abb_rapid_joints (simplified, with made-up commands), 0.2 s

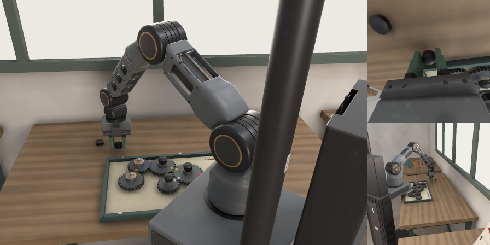R joints 9 52 88 0 40 37, 567 -81 44, 1 0 -100, -72 -69 0, 29. Torso joints 579. Base. Camera -186 577 710, 50 -70 -51, -81 -59 2
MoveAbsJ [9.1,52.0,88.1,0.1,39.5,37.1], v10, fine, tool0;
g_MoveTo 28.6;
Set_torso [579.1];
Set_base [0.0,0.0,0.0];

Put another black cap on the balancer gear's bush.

MoveAbsJ [8.7,43.1,98.4,0.0,38.3,37.5], v300, fine, tool0;
g_MoveTo 0.0;
